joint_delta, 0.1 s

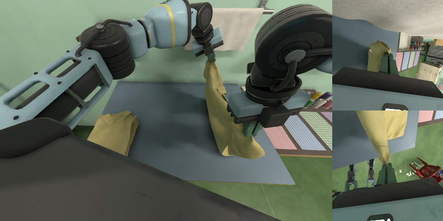R joints 147 25 -105 116 -63 95 63, 379 -130 264, -4 -29 -96, 37 -89 26, 4. L joints 123 4 -93 39 105 -58 49, 742 -1 261, 41 -45 -80, 14 -83 54, 3. Torso joints 421. Base. Head 20 52. Camera 177 26 522, 58 21 -78, 35 -94 0

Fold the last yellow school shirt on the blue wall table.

R452509555500477546522503 L503501500502500500501497 B500500500 E500499
